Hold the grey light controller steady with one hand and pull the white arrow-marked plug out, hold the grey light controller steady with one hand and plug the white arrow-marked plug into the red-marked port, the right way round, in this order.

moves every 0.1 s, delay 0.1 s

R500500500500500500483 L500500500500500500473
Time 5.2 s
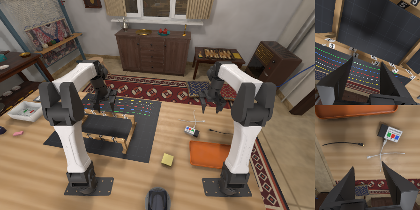C545 R575635369499600498400499502075 L428633370501600499400501500075

R498495499501497499500 L505500500499498499500
R495488499503493498500 L514501501497495496500
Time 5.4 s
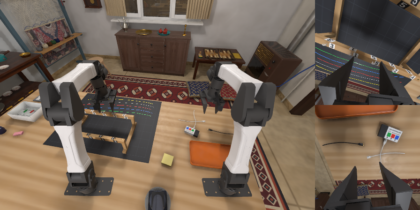C545 R575635369499600498400499502058 L428633370501600499400501501049

R490487495502488496500 L524499502496490493500
R485489490500483495500 L535495504495484490500
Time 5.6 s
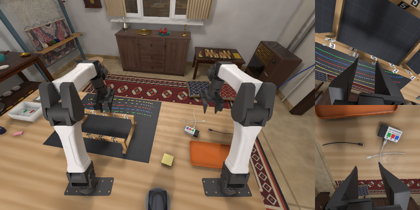C545 R574635369500600498400500499058 L429633370502600499400502498048

R478491489501477494500 L546493505495478487500
R473494491502473493500 L558490506495473484500
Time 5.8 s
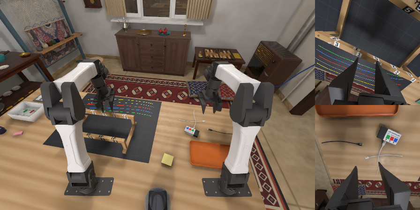C545 R571634368502600498401502490058 L433632371506600497401506491048

R471499492502470492500 L565488506494468482500
R470503493502468492500 L567487505491465481500
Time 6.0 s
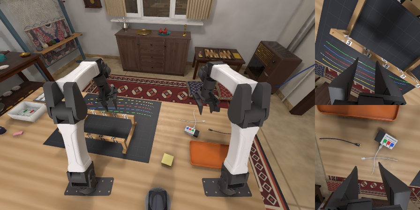C545 R566634366505600498403504477058 L441631372513599498403513480048

R471512494500468492500 L568487506488464480500
R473522495498467491500 L569488508485463480500
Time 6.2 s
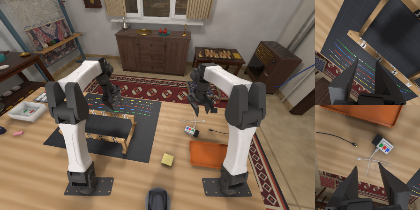C545 R560635365508600498408507462058 L450629372522598498408520466048

R474527495497467490500 L570490509482463480500
R475529496497467490500 L571491508479464481500
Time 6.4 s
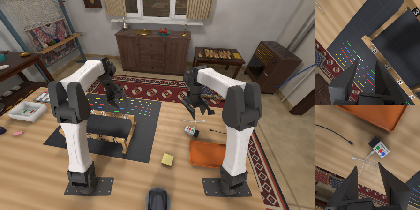C545 R556638363512599499415509449058 L458627373530595496416525451048

R476531497498467490500 L571492507476465482500
R478532498498467490500 L571494508473466484500
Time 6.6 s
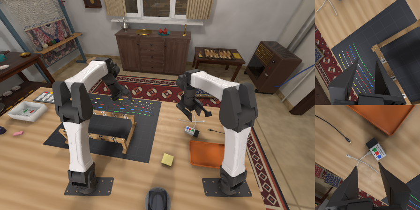C545 R551641362516599499424512436058 L467626373538592492426525437048

R481531500499468491500 L567496509473469486500
R485530502500471492500 L562499509473472488500
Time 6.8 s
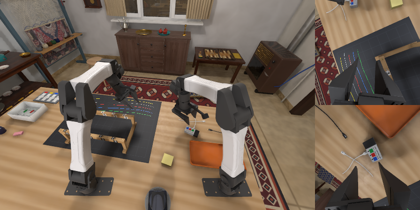C545 R548645360520598501435513425058 L476626374545588487437522425048

R489528503501477493500 L552502508477478491500
R494525504 L541503507483485494500
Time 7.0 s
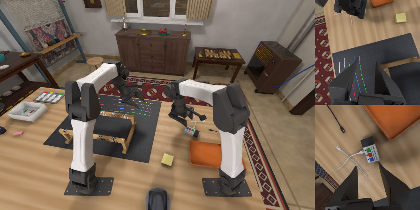C545 R545648360522598503445515418058 L484626374551584482446515417048

R497519505501490496500 L529503507
L519502506
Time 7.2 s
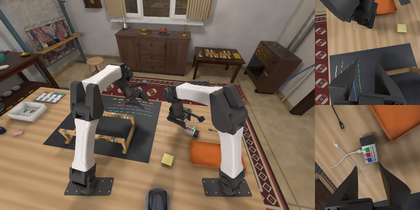C545 R544651360523597505450516415058 L488627374553582479450510414048

hold
hold
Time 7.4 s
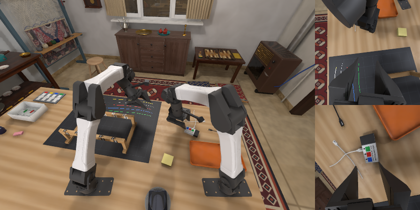C545 R544651361523597506451517415058 L490627375554582479452509413048

R502508500499498498500
R502514496495499499500
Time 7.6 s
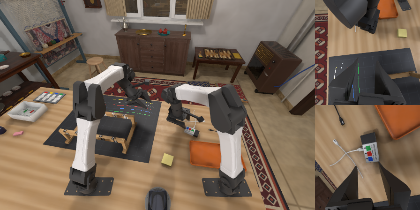C545 R544651361523597506451517414058 L490627375554582479453509412048

R502520491492499501500
R502526489491500501500
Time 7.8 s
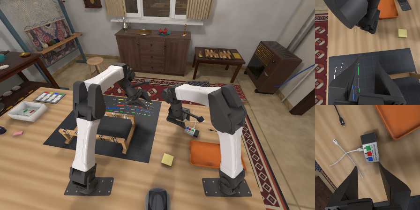C545 R544652361523597506451516414058 L490627375554582479453509412048

R501530488491499502500
R501529491
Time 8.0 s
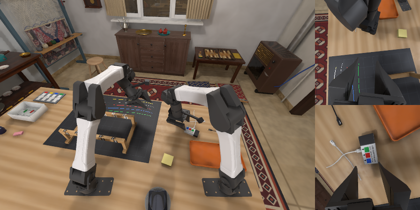C545 R544655359523597502451513414058 L490627375554582479453509412048

R500527495
R500521498
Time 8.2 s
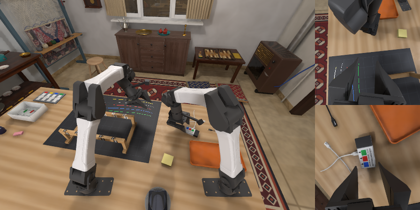C545 R545658358522597499451511413058 L490627375554582479453509412048

hold
R500511500498500501500
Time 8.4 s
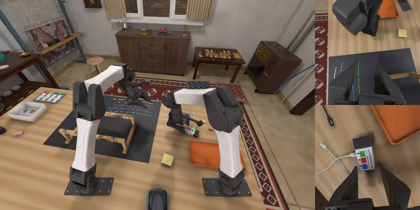C545 R545660358522598499451510413058 L490627375554582479453509412048

R500509500
hold
R500508500498500500460 L505502503499499499481
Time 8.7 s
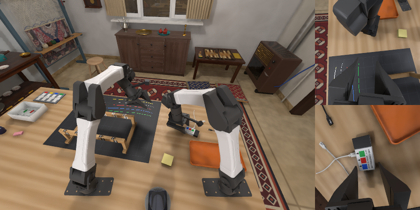C545 R544660358522598499451510413058 L490627375554582479453509412048

R500505500499500500460 L504505504
R500501501500500500460 L504508505500499500500
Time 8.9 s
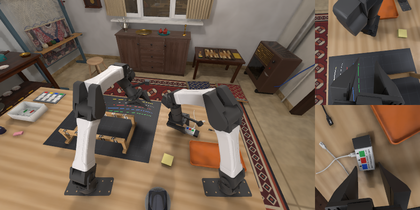C545 R544660358522598499451510413041 L490627375554582479453509412029

R501500501500500500460
R500498502501499500500
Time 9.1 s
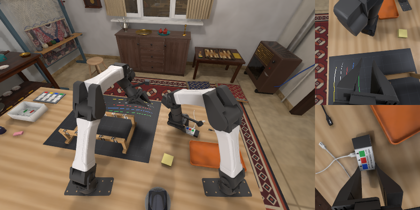C545 R545660358522598499451510413040 L490627375554582480453510412029

R498489503502497500500 L503508503499500501500
R495480504504493500500
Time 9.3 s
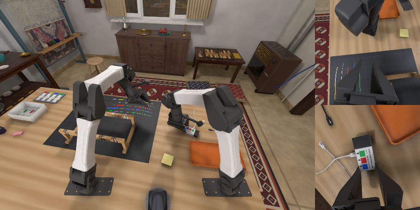C545 R544660357522598499451510413040 L490627376554582481453510412029

R494476500503488500500
R493474497502481499500
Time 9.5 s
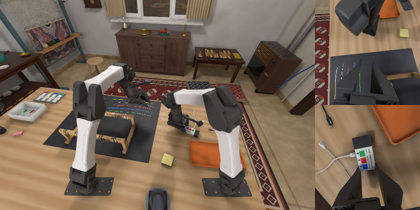C545 R544659357522598500454510412040 L490627376554582480453510412029

R486476496503471500500
R480481496503461500500 L503506502
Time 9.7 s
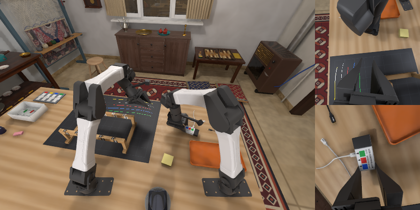C545 R542657357522598502459511409040 L490627376554582480453510412029

R477488494503453499500
R474493494502448499500 L504506502
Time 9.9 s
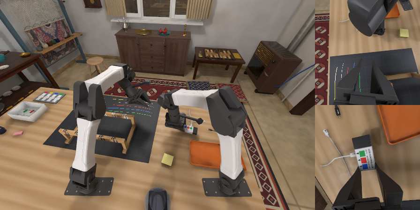C545 R538654355520598507480511403040 L490627376554582480453510412029

R473494497503446499500 L509507500
R472494499503445500500 L517508497498501501500
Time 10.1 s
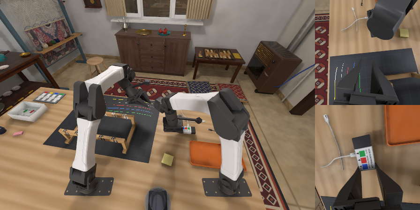C545 R535655352518598511504510401040 L490627376554582480453510412029

R470494499503445501500 L530510492497502502500
R468495497502444502500 L542514488496503503500
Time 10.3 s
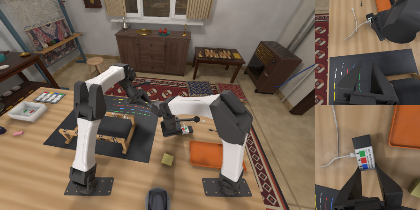C545 R531654351515598515527510404040 L493627375554582479452509413029

R466498496502444502500 L550519486495503503500
R466501495502444502500 L553525486495503504500
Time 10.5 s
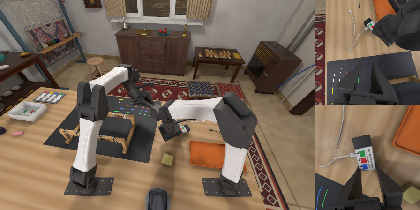C545 R527654350511598518550510414040 L500629372552582476450507414029

R469505497501451502500 L547536486494502504500
R473509499501459502500 L540546487493501505500
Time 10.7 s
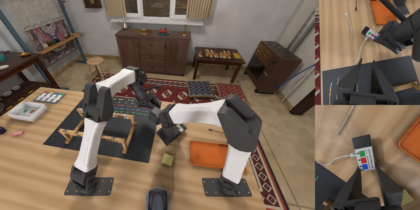C545 R524656348507598519569509428040 L507632368551582472447504415029

R478509502502470503500 L532555490494500505500
R485513498500479503500 L524560492
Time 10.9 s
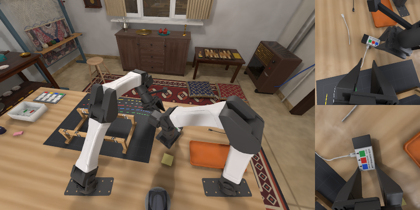C545 R522658348505598519579508439040 L513637366549582470446501416029

R504534473485488499500 L515558494
R522553448470495493500 L509549498498498503500
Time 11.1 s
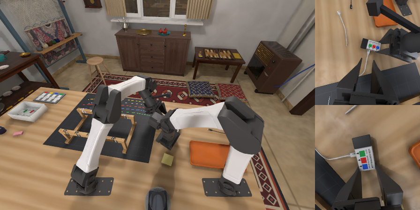C545 R521660347503598519583508445040 L515645364548581467445498416029

R526554444468498491500 L505534502
R527554444468499491500
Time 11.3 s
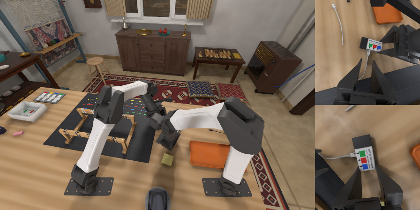C545 R521661347504598518584507446040 L516650364547582466446497416029

hold
hold
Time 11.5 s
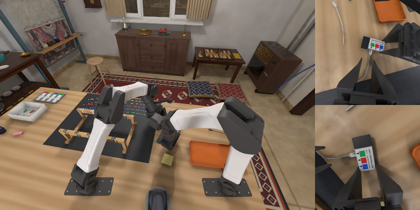C545 R522661346505598517584505446040 L517650365548582468446499416029

L504504494502500501500
L507498488504501501500
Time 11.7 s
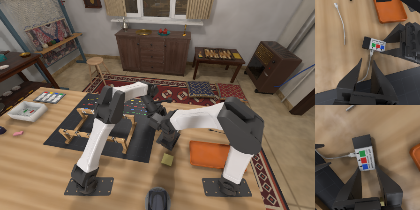C545 R522662346505598517584505446040 L517650365548582469447499416029

L511501481506502501500
L515500479508503500500
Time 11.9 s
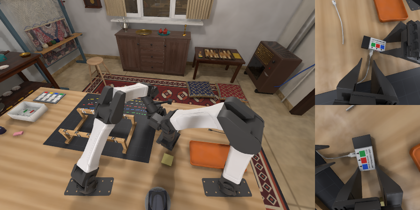C545 R522662346505599516585505447040 L517653362547582467446497416029

L516500485510503499500
L514502493
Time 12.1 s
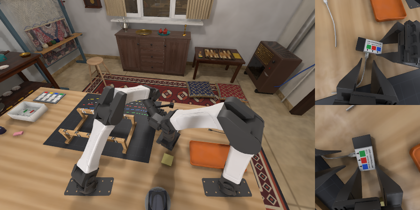C545 R522662346505598517584505446040 L519654358546583468443499418029

L509503501
hold
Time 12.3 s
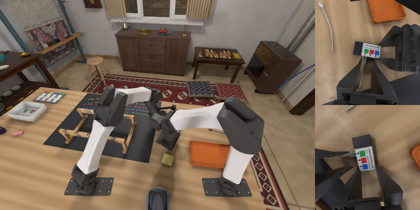C545 R522662346505598517584505447040 L521655357546583469443501418029

L502498505
hold
